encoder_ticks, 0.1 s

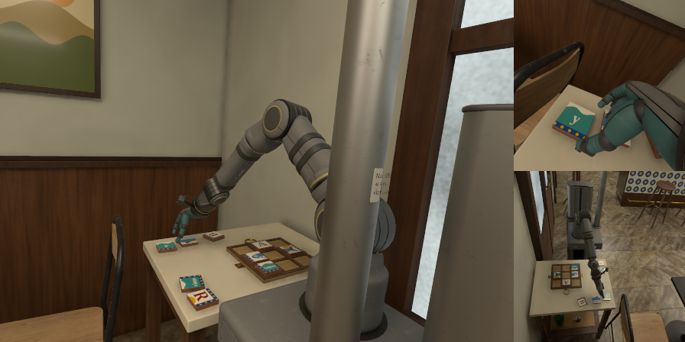R joints 1 44 11 94 83 4 -62, 612 136 47, 5 41 -91, 99 -13 0, 39, tips 12 3 104, 13 74 105, 6 36 62. Torso joints 532. Base. Camera -251 393 405, 84 -52 -15, -52 -85 8
2058,2551,2174,3117,2997,2098,1344,39,12,3,104,13,74,105,6,36,62,532,0,0,2048

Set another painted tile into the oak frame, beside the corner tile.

2069,2601,2191,3067,3002,2128,1312,39,12,4,104,13,74,105,6,36,62,533,0,0,2048
